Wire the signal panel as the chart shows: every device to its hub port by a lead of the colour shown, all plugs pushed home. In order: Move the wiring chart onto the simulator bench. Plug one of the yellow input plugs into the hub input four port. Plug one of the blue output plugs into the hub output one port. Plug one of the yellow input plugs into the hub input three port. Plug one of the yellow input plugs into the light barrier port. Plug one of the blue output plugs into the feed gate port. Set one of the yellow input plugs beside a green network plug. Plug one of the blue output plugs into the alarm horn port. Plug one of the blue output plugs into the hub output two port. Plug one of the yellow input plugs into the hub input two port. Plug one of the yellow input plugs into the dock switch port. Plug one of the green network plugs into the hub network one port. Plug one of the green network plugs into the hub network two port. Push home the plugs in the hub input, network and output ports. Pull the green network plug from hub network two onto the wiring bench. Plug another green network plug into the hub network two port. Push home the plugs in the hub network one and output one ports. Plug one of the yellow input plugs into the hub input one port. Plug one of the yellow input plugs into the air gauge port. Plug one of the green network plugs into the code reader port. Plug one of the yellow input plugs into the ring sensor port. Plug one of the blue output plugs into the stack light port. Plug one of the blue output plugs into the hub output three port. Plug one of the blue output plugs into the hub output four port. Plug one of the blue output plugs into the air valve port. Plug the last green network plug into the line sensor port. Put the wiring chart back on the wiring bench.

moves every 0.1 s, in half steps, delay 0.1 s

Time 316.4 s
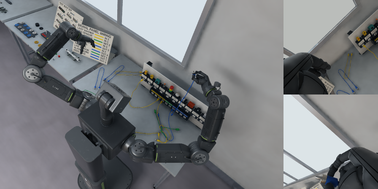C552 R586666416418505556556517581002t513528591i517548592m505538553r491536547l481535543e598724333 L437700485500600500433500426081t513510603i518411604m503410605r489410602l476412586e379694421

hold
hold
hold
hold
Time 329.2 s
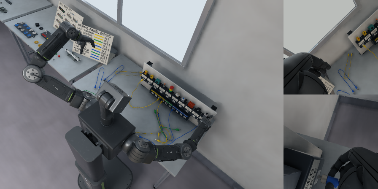C552 R653811425491561578551571451002t512528590i516549592m505538552r491536547l482536543e591763348 L437700485500600500433500426081t513510603i518411604m503410605r489410602l476412586e378694421

hold
hold
R497496503501508499500
R496496504500516500500t503514493i503485490
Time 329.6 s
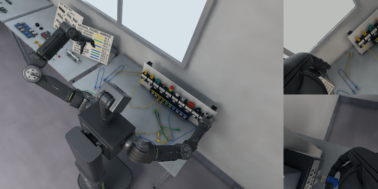C552 R653811425491561578551571451002t513528590i516549592m505538552r491536547l482536543e591763348 L437700485500600500433500426081t513510603i518411604m503410605r489410602l476412586e378694421

R497496505t503515492i503484489
R498496507500510500500
R501496507
R502496509
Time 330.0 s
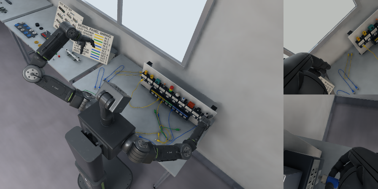C552 R653810426496562579547571447002t513528590i515549592m505538552r491536547l482536543e591763349 L437700485500600500433500426081t513510603i518411604m503410605r489410602l476412586e378694421

R505496512
R506496513
R509496513
R509496513
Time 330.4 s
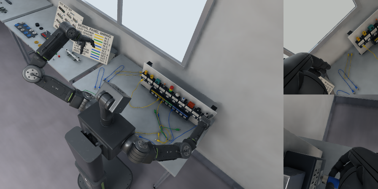C552 R654810426496561579547571447002t512529590i515549592m505538552r491536547l482536543e591763350 L437700485500600500433500426081t513510603i518411604m503410605r489410602l476412586e379694421

R506496513
hold
R502496509
Rt504514494i504483488
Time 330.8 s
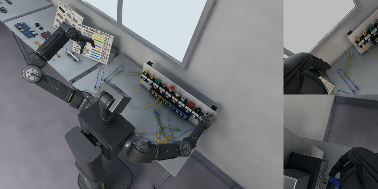C552 R655810427497561579547571447002t511529590i515549592m505538552r491536547l482536543e591762353 L437700485500600500433500426081t513510603i518411604m503410605r489410602l476412586e379694421

hold
hold
R500496506t504510496i503486492
R500496503500500500500t501503499i501495498
Rt500499500i500501500
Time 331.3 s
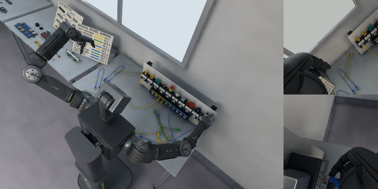C552 R655810427497561579547571447002t511529590i515550592m505538552r491536547l482536543e591762353 L437700485500600500433500426081t513510603i518411604m503410605r489410602l476412586e379694421

R499498501t500498500
R497500497t500497500i500501500
Rt500497500i500501500
Rt500494501i499506499m500500502r500499501l500499501
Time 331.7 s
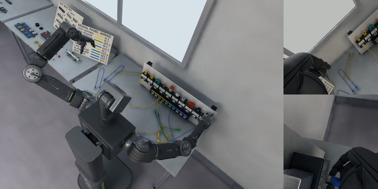C552 R655810428497562579547571447005t510527590i515552593m505538552r491536547l482536543e591762353 L437700486500600500433500425081t513510603i518411604m503410605r489410602l476412586e378694421

Rt502494501i499508499m500499505
Ri499506499r500499505l500499502
R499498496t503498500i500502500m500500505r500499504l501498503
R502486485i500499500m500500505l501499504
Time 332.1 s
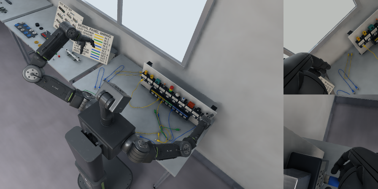C552 R655810427497562579547571447014t512521590i514559592m505537557r491535550l481534545e591762352 L436700485500600500433500425081t513510603i518411604m503410605r489410602l476412586e378694421

R503472468r501498503l500500503
R489462443m500500503l500500502e515496423
R471460425r500500502e514498392
R457468421r500501502l501499502
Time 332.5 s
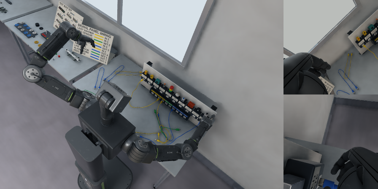C552 R655807423497562579547571447014t514521590i514558592m505537562r492533553l482533548e592762347 L437700486500600500433500426081t513510603i518411604m503410605r489410602l476412586e378694421

R456476432l500500501
R467484454l500500501
hold
hold
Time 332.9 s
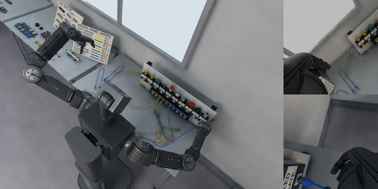C552 R649803413497562579547570447014t514521590i514558592m505537562r492534555l482533550e593762332 L437700485500600500433500426081t513510603i518411604m503410605r489410602l476412586e378694421

hold
hold
hold
hold
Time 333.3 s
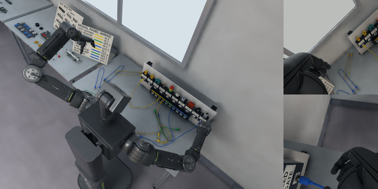C552 R648803413497562579547571447014t514521590i514558592m505537562r492534555l482533550e593762330 L437700486500600500433500426081t513510603i518411604m503410605r489410602l476412586e379694421

hold
R478486493496486496500
R457474487494472490500
R439464482491460487500
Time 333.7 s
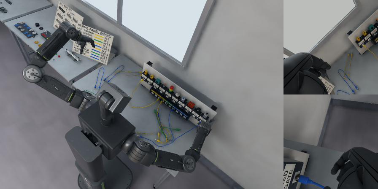C552 R647802412495562578549570448014t514521590i514558592m505537562r492534555l482533550e593762330 L437700486500600500433500426081t513510603i518411604m503410605r489410602l476412586e379694421

R429462480491454484500
R426468480491452484500
R423474480493450483500
R420482480494450484500
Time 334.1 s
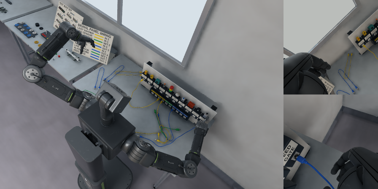C552 R637797409483567572565562457014t514521590i514558592m505537562r492534555l482533550e593759322 L437700485500600500433500426081t513510603i518411604m503410605r489410602l476412586e378694421

R419488478495450483500
R416494478495452483500
R416496478497452481500
R415498476498450483500
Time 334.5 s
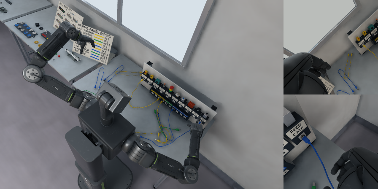C552 R624796406473571565580554474014t514521590i514558592m505537562r492534555l482533550e592757313 L437700485500600500433500426081t513510603i518411604m503410605r489410602l476412586e379694421

R415498476500450482500
R414498478501450483500
R415500479503450482500
R418504479503450482500
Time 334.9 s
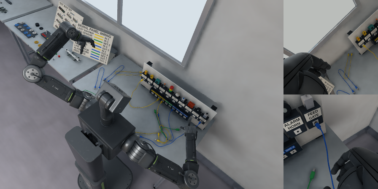C552 R612795403465575557589546495014t514521590i514558592m505537562r492534555l482533550e590753306 L437700485500600500433500426081t513510603i518411604m503410605r489410602l476412586e379694421

R420510480504452483500
R429520480505452482500
R436530482507452483500
R444544485507452483500
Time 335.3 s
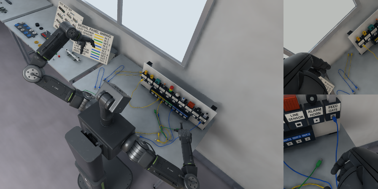C552 R600798400459577548591537519014t514521590i514558592m505537562r492534555l482533550e588749300 L437700485500600500433500426081t513510603i518411604m503410605r489410602l476412586e379694421

R451554487510452484500
R458566489510452484500
R464572489511452485500
R465578491511452485500
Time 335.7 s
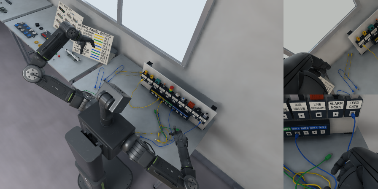C552 R592806398455579541586527543014t514521590i514558592m505537562r492534555l482533550e586748296 L437700485500600500433500426081t513510603i518411604m503410605r489410602l476412586e379694421

R468578491514452485500
R468580491514452485500
R468580491515452487500e499524511
R469582492515452487500
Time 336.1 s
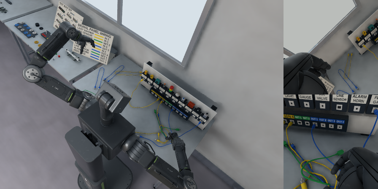C552 R587818397451580534574518565014t514521590i514558592m505537562r492534555l482533550e585752296 L437700485500600500433500426081t513510603i518411604m503410605r489410602l476412586e379694421

R475582493516452488500
R482584495516454488500
R492584497518456490500
R496574498516460491500
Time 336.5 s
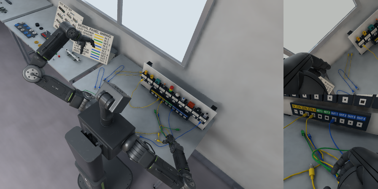C552 R583831396448581527556508583014t514521590i514558592m505537562r492534555l482533550e586756299 L437700485500600500433500426081t513510603i518411604m503410605r489410602l476412586e379694421

R499558499515468492500
R500536500
R499518499
hold
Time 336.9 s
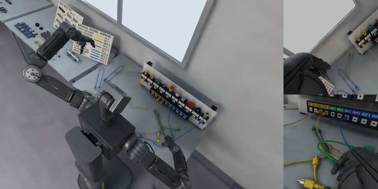C552 R583840396446581524542501591014t514521590i514558592m505537562r492534555l482533550e584765303 L437700485500600500433500426081t513510603i518411604m503410605r489410602l476412586e379694421

R499500499501498499500
hold
hold
hold
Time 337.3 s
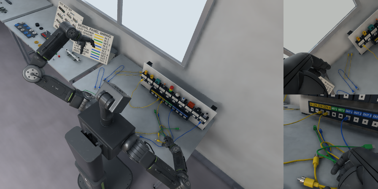C552 R583840396446581524541500591014t514521590i514558592m505537562r492534555l482533550e583766303 L437700485500600500433500426081t513510603i518411604m503410605r489410602l476412586e379694421

hold
hold
hold
hold
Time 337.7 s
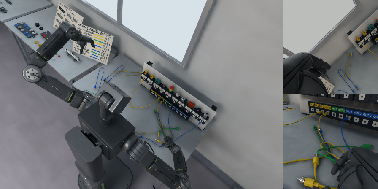C552 R583840396446581524541500591014t514521590i514558592m505537562r492534555l482533550e583766303 L437700485500600500433500426081t513510603i518411604m503410605r489410602l476412586e379694421

hold
hold
R476504506504490499500
R454508511506480498500
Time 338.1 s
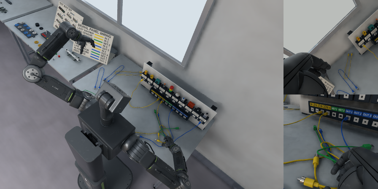C552 R583840396446581524541500591014t514521590i514558592m505537562r492534555l482533550e583766303 L437700485500600500433500426081t513510603i518411604m503410605r489410602l476412586e379694421

R442516516507476496500
R447522515507478496500
R460528512506484498500
R474530507
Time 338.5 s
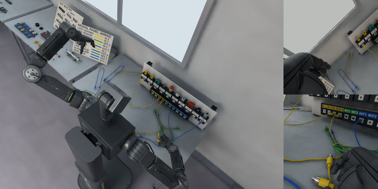C552 R575843398445581521530496595014t514521590i514558592m505537562r492534555l482533550e582770304 L437700485500600500433500426081t513510603i518411604m503410605r489410602l476412586e379694421

R484530503
R490524501
R494516500500500500500
hold
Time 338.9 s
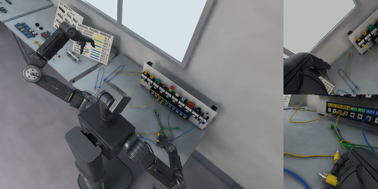C552 R573847399445581520528495596014t514520590i514558592m506537562r492534555l482533550e580774306 L437700485500600500433500426081t513510603i518411604m503410605r489410602l476412586e379694421

hold
Rr499500501
Rm499499502
hold
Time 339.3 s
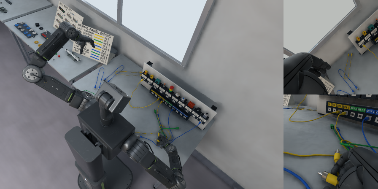C552 R573847399445581520528495596014t514520590i514558592m506537561r492533555l482533550e580774306 L436700485500600500433500426081t513510603i518411604m503410605r489410602l476412586e379694421

hold
hold
Rm500500503
R497506500r500501501
